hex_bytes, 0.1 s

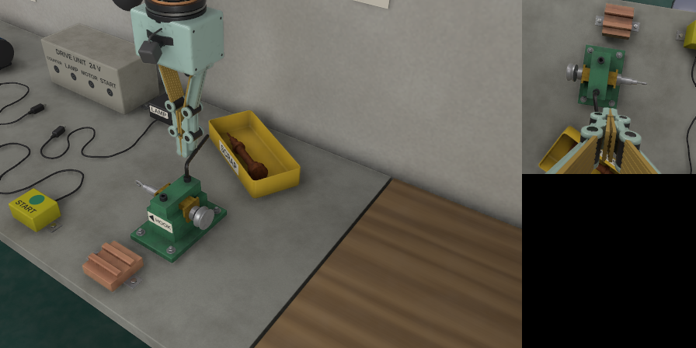R -125 547 770, -1 100 -1, -82 0 57, 0. Camera 1482, 1 62 78, 100 -1 0

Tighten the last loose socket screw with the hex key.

82970F7FC80880079DFFF
